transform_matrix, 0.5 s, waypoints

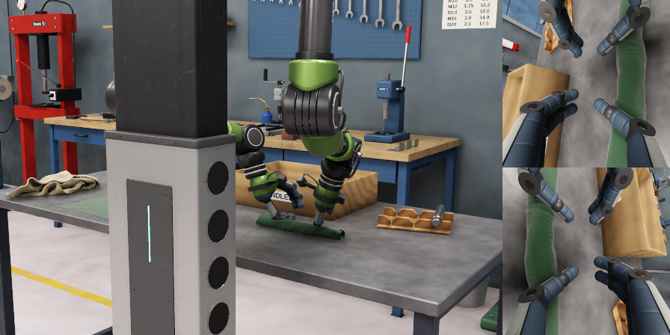R 414 -44 47, 61 45 -66, 72 3 69, 22, tips 0 -19 146, 12 20 147, -12 19 147. L 409 47 47, 64 -40 -65, -72 -3 -69, 22, tips 0 19 145, 12 -19 147, -12 -20 146. Base. Camera -1011 -862 458, 79 59 -17, 60 -80 0
right matrix: -0.329 0.722 0.609 0.414 0.894 0.031 0.447 -0.044 0.304 0.691 -0.655 0.047; gripper: 0.022; thumb: 0.000 -0.019 0.146; index: 0.012 0.020 0.147; middle: -0.012 0.019 0.147
left matrix: -0.255 -0.723 0.643 0.409 -0.916 -0.032 -0.400 0.047 0.309 -0.690 -0.654 0.047; gripper: 0.022; thumb: 0.000 0.019 0.145; index: 0.012 -0.019 0.147; middle: -0.012 -0.020 0.146
base: 0.000 0.000 0.000

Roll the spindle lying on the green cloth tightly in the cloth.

right matrix: -0.331 0.717 0.613 0.428 0.894 0.031 0.447 -0.044 0.301 0.696 -0.652 0.042; gripper: 0.030; thumb: 0.000 -0.027 0.146; index: 0.012 0.019 0.147
left matrix: -0.256 -0.719 0.646 0.424 -0.917 -0.032 -0.398 0.048 0.307 -0.694 -0.651 0.042; gripper: 0.030; thumb: 0.000 0.027 0.147; index: 0.012 -0.020 0.147; middle: -0.012 -0.019 0.147
